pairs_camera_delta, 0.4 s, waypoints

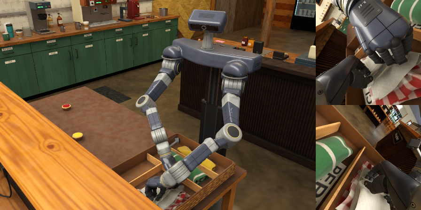R 74 372 1327, -10 93 35, 67 32 -67, 0, tips 15 41 123, 19 56 125, 3 55 125, -13 52 123, -28 52 109. L -7 409 1255, -12 92 36, 67 34 -65, 0, tips 15 -40 124, 17 -55 126, 4 -53 126, -13 -47 122, -27 -49 109. Base. Camera 964, 0 -90 -44

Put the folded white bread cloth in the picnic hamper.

R: position x=-1 y=+3 z=+4 rotation rx=+0.4 ry=+0.2 rz=-0.5 thumb thumb_x=+3 thumb_y=+25 thumb_z=-12 index index_x=+1 index_y=-16 index_z=-6 middle middle_x=+1 middle_y=-7 middle_z=-3 ring ring_x=+0 ring_y=-2 ring_z=-1 little little_x=+0 little_y=+0 little_z=+0 | L: position x=-1 y=+3 z=+3 rotation rx=+0.4 ry=+0.3 rz=-0.5 thumb thumb_x=+3 thumb_y=-27 thumb_z=-12 index index_x=+3 index_y=+19 index_z=-8 middle middle_x=+1 middle_y=+10 middle_z=-5 ring ring_x=+0 ring_y=+0 ring_z=+0 little little_x=+0 little_y=+0 little_z=+0 | base forward=+0 left=+0 turn_left=+0.0
